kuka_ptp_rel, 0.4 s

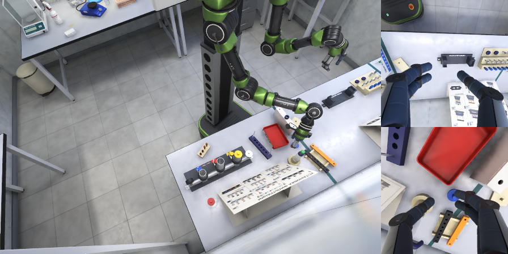R joints -21 19 76 -40 -95 -92, 574 -111 85, -1 -1 -100, -33 94 0, 38, tips 0 -28 145, 12 27 147, -12 27 146. L joints 5 -3 135 -38 -98 -129, 448 324 271, 19 5 -98, 34 93 12, 48, tips 0 33 145, 12 -32 147, -12 -32 146. Torso joints 716. Base. Camera 626 -796 1218, -42 25 -87, 66 74 -10

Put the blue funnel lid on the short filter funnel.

R: PTP_REL {A1 -1.22, A2 2.62, A3 -7.89, A4 0.28, A5 3.64, A6 3.96}
R: GRIP(37.7)
L: PTP_REL {A1 0.00, A2 -0.04, A3 0.05, A4 0.00, A5 0.00, A6 0.00}
L: GRIP(48.5)
